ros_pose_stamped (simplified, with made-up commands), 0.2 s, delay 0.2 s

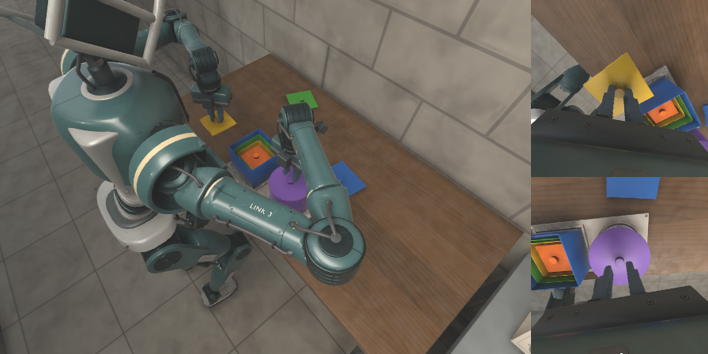R 310 -262 163, 0 0 -100, 13 -99 0, 24. L 276 60 155, 1 1 -100, 63 -78 0, 17. Base. Camera -16 -582 811, 34 45 -83, 78 -62 -2
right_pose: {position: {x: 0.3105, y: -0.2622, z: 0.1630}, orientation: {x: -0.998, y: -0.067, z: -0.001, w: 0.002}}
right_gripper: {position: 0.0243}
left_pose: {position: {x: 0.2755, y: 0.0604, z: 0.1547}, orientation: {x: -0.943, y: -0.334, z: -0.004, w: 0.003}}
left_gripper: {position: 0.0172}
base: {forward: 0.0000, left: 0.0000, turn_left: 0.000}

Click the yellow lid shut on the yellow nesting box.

right_pose: {position: {x: 0.3105, y: -0.2621, z: 0.1627}, orientation: {x: -0.998, y: -0.067, z: -0.001, w: 0.002}}
left_pose: {position: {x: 0.2764, y: 0.0599, z: 0.1627}, orientation: {x: -0.943, y: -0.334, z: 0.000, w: 0.000}}
left_gripper: {position: 0.0113}
base: {forward: 0.0000, left: -0.0001, turn_left: 0.000}
